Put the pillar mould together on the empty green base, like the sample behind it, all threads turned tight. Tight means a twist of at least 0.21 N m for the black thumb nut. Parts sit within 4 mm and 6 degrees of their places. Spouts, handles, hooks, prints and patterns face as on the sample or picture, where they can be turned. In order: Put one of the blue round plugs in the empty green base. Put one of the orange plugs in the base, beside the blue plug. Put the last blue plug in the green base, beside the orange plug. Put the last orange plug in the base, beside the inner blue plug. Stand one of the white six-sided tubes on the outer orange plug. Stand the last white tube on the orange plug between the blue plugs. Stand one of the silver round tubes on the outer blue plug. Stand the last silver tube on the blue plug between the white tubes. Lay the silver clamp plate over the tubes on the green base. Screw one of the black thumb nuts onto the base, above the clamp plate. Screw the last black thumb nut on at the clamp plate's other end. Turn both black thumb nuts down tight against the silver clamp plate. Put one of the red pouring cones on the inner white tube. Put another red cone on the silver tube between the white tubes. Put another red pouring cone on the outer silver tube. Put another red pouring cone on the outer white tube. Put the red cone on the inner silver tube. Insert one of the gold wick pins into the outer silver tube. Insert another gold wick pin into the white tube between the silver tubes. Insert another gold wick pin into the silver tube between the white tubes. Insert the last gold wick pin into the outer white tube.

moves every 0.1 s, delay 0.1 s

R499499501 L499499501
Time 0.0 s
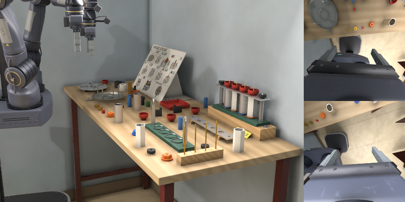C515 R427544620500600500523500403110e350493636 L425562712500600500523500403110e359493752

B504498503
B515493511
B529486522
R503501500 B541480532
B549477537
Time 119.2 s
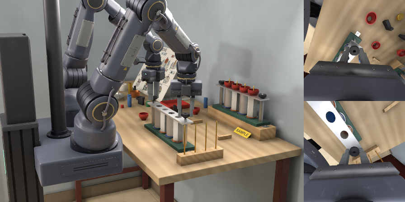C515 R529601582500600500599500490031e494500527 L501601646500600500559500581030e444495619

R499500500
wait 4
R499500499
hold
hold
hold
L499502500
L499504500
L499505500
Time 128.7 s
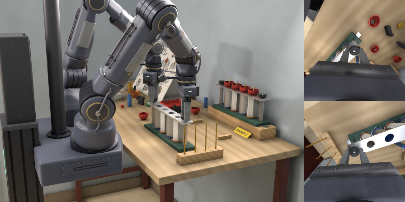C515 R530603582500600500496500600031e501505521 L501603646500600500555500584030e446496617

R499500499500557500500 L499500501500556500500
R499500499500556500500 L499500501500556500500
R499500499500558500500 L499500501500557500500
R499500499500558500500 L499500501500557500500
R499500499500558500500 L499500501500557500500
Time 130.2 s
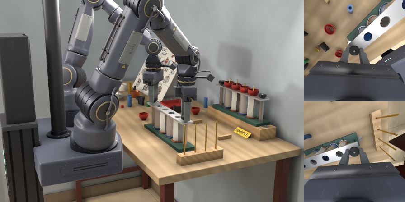C515 R529603582500600500508500400031e492498532 L501603646499600500449500414030e440495649

R500500499500558500500 L500500500500557500500
R500500499500556500500 L500500500500556500500
R500500499500556500500 L500500500500556499500
R500500499500557500500 L500500500500557500500
R500500499500558500500 L499500500500557500500
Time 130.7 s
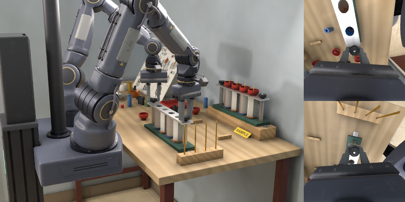C515 R529603582499600501418500443031e489496536 L501603646500600500400500500030e440497656

R500500499499557500500 L499500500500557499500e500502508
R500500499499553500500 L499500500500553500500
R500500499500540500500 L499500500500540500500
R500500499500525500510 L499500500500525500510
R500500499499512500508 L499500500500512500509
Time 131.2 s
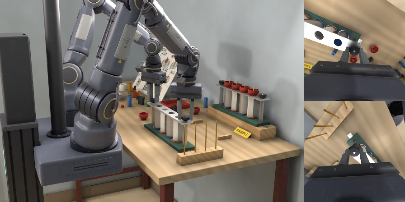C515 R529603582500600501404500527031e486495540 L501603646500600500436500577030e440498660

hold
hold
hold
hold
hold
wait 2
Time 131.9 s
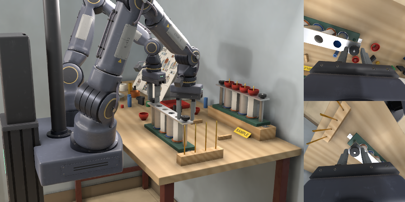C515 R530603582500600500406500533039e485495541 L501603647500600500441500581039e439498661

hold
L499500499
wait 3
R499499500501487500500 L500499499500487500500
R499499500501471500500 L500499499500472500500
R499499499500457500500 L499499499500458500500
R499499499500449500500 L499500500500449500500
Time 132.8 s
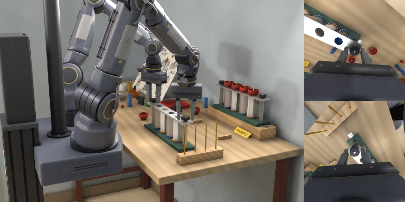C515 R530603582500600500400500505039e486495540 L501603646500600500422500562039e440498660

R499499500500445499500 L499500500500446500500
R499500500500443500500 L499499499500444500500
R499500500500442500500 L499499499500444500500
R499499499500444500500 L499500500501445500500
R499499499500444500500 L499500500501445500500e502497485
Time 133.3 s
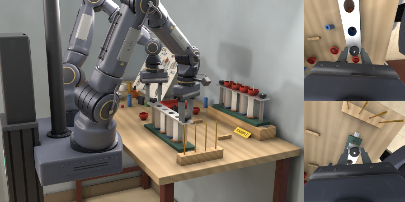C515 R530603582500600500443500418039e489496536 L501603646500600500405500468039e440496655

R499500500500443500500 L499499499500445500500
R499500500500444500500 L500499499500445500500
R499499500500443500500 L500499500500444500500
R499499499500443500500 L499499500500444500500
R499499499500443500500e509505491 L499499500500445500500
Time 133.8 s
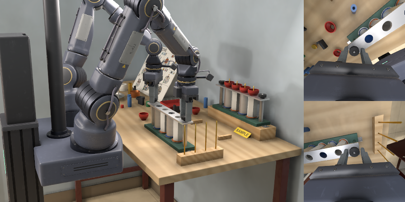C515 R530603582500600500541500409039e492498532 L501603646500600500477500403039e441495648

R499500500500443500500 L499500500500444500500
R499500500500443500500 L499500500500444500500
R499500500500443500500 L499500500500444500500
R499499500500444500500 L499499500501445500500e503499480
R499499500500443500500 L499499499501444500500
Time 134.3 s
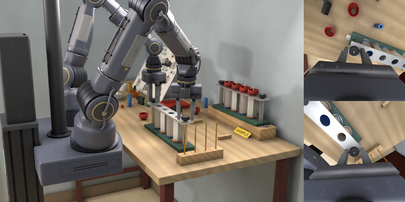C515 R529603582500600500600500500039e496501527 L501604646500600500578500437039e442494639

R500499499500444500500 L499499499500445500500
R499500500500443500500 L499500500500445499500
R499500500500442500500 L499500500500444500500
R499499500500443500500 L499499500500445500500e506502474
R499499500500443500500 L499499500500444500500
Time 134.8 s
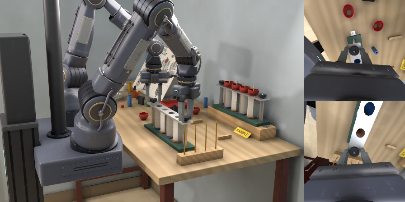C515 R530603582500600499560501580039e499503524 L501603646500600500597500523039e443494630

R499499500501444500500 L499500500500445500500
R499500500500443500500 L499500500500447500461
R499500500500443500500 L499499500500460500500
R499499500500446500461 L499499500500476500500
R499499500501460500500 L499500500500489500500
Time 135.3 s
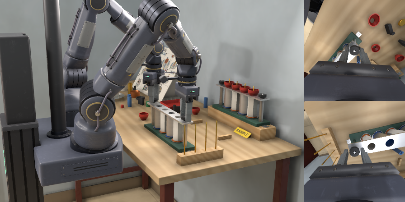C515 R530603582500600500454500589039e503507519 L501603646500600500544501590030e447497617

R499499500500475500500
R499500500500488500500
hold
hold
hold
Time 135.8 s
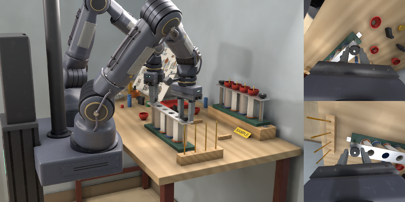C515 R530604582500600500435500576039e504508518 L501603646500600500540500591030e447497616

hold
R499499500
hold
R499499499500500499500
hold
hold
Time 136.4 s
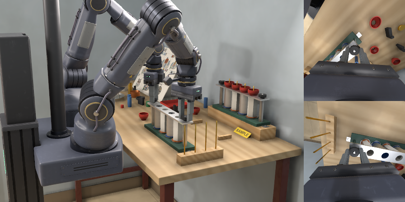C515 R530604582500600500435500576031e504507518 L501603646500600500541500591030e447497616

R499499499500514500500 L498500500500514500500
R499499499500529500500 L498500500500529500500
R499499499499543500500 L498500500500541500500
R499499499499552500500 L498500500500550500500
R499499499499556500500 L499500500500554500500
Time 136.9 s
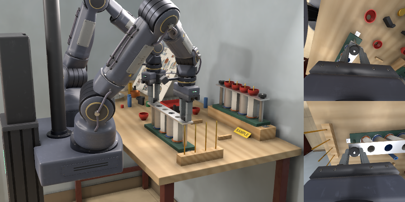C515 R530604582500600500466500594031e502506520 L501603646500600500571500570030e446495621

R499499499499557500500 L499500500500555500500
R499499499500557500500 L499500501500555500500
R499499499499557500500 L499500501500556500500
R499499499499557500500 L500500501500555500500
R499499499500557500500 L500500501500556500500
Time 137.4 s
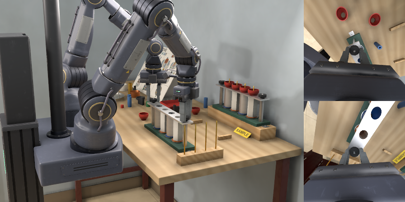C515 R530604582500600500563500578031e498503524 L501603646500600500598500478030e442494634

R499499499500556500500 L500500501500555500500
R499499499499556501500e497498505 L500500500500554500500
R499499500500557501500 L501500500500555500500
R499499500500556500500 L501500500500555500500
R500499500500558500500 L501500500500556500500
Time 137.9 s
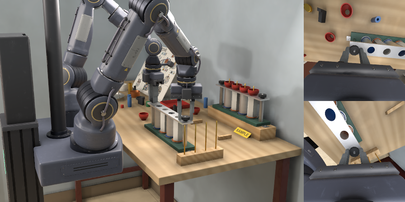C515 R529604582500600500599500486031e496501527 L501603646500600500534500406030e441494644

R500499500500558500500 L501500499500556500500e501502511
R500499500500557500500 L501500499500556500500
R500499500500556500500 L501500499499556500500
R500499500500556500500 L501500499499555500500
R500499500500556500500 L501500498499555500500
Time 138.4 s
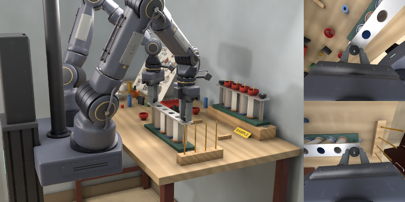C515 R529604582500600500537500407031e493498531 L501603647500600501437500423030e440496651

R500499499500557500500 L501500498499555500500
R500499499500557500500 L500500498499556500500
R500499499500558500500 L500500498499556500500
R500499499500557500500 L500500498500555500500
R500499499500557500500 L499500498500556500500e501503507
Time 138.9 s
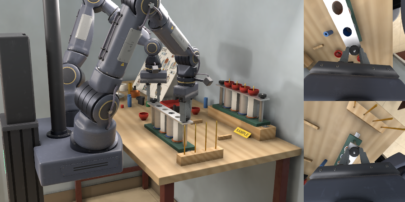C515 R529604582499600500439500420031e490497535 L501604647500600500401500512030e440497658

R500499499500557499500 L499500498500554500500
R500499499500556499500 L499500498500539501500
R500499499500554500500 L499500498500524501500
R500499499500541500500 L499500498500512500500
R500499499500525500510 L499500498500504500510
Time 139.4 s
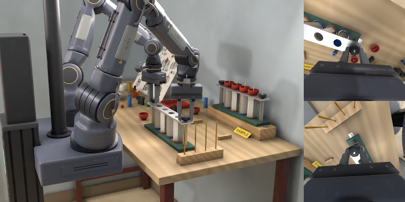C515 R529604582500600500401500510031e486495540 L501604647500600500439500579030e440499661

R500499499500512500508 L499500498500500500509
hold
hold
hold
hold
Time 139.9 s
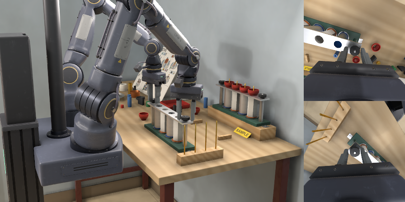C515 R530604582500600500406500533039e485495541 L501604646500600500442500581039e440499661

hold
hold
R499499500500486500500 L499499500500486500500
R499499500500471500500 L499499500500471500500
R499500499500458499500 L499499500500459500500
R499500499500450499500 L499500500500451500500
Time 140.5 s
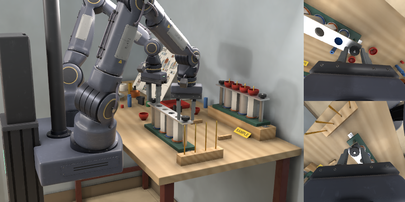C515 R530604582500600500400500505039e486495540 L501604646500600500421500562039e440498660

R499499500500445500500e509504489 L499500499500446500500
R499499500500442500500 L499500499500444500500
R499499499500443500500 L499499499500444500500
R499499499500444500500 L499499500500445500500
R499500500500444500500 L499499500500445500500
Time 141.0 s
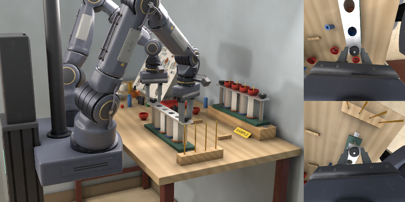C515 R530604582500600500443500418039e489497535 L501604646500600500405500468039e440497655

R499500500500444500500 L499500500500445500500e503497485
R499500500500444500500 L499500499500445500500
R499499500500444500500 L499499499500445500500
R499499500500444500500 L499499500500446500500
R499499500500444500500 L499499500500445500500
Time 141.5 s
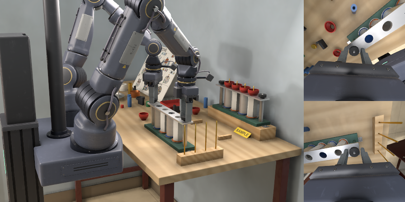C515 R530604582500600500542500409039e492498531 L501604646500600500478500403039e441495648

R499500499500444500500 L499499500500445500500
R499500499500444500500 L499500500500445500500
R499500500500444500500 L499500500500445500500
R499499500500444500500 L499499500500445500500
R499499500500443500500 L499499500500445500500e504499479
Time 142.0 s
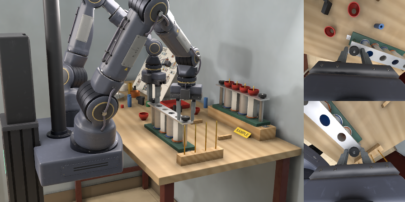C515 R530604582500600500599500488039e496500528 L501604646500600500570500429039e442494641

R499499500500442500500 L499500499500444500500
R500499500500444499500 L500500499500445500500
R499499500500443499500 L499499500500444500500
R499500499500443500500 L499499500501444500500
R499500499500443500500 L499499500501444500500
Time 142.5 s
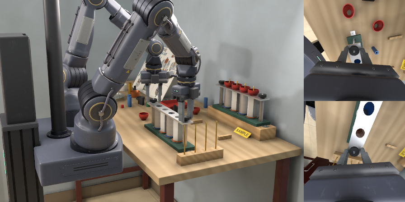C515 R530604582500600500560500580039e498503524 L501604646500600500597500523039e444494630

R499500500500443500500e510508490 L499500500500445500500
R499499500500444500500 L499500500500448499461
R499499500500443500500 L499500500500460500500
R499499500500445500461 L499499500500476500500
R499500501500459500500 L499499500500489500500
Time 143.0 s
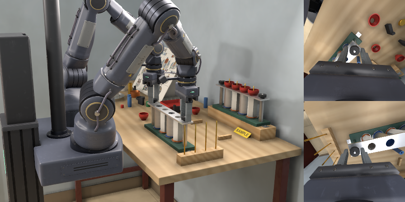C515 R530604582500600500454500589039e503507519 L501604646500600500544500590031e447496617

R499499501500475500500
R499499500500489500500
R499499500500496500500
R499500499
hold
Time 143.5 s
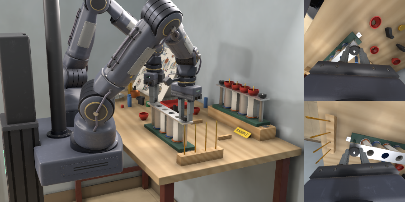C515 R530604582500600500434500576031e504508518 L501604646500600500541500591030e447497617

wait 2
R499500499500514500500 L498500500500513500500
R499500499500530500500 L498500500500528500500
R499500499500544500500 L498500500500543500500
R499500499500552500500 L499500500500551500500
R499500499500557500500 L499500500500556500500
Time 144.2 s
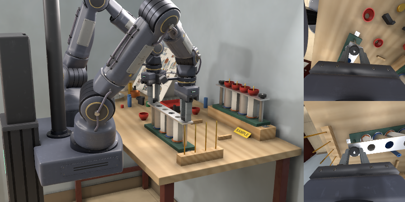C515 R530604582500600500476500597031e503506520 L501604646500600500577500564030e446495622

R499500499500557500500 L499500500500556500500
R499500499500557500500 L499500500499555500500
R499500499500558500500 L499500500499556500500
R499500500500556500500 L500500500500555500500
R499500500500556500500 L500500500500555500500
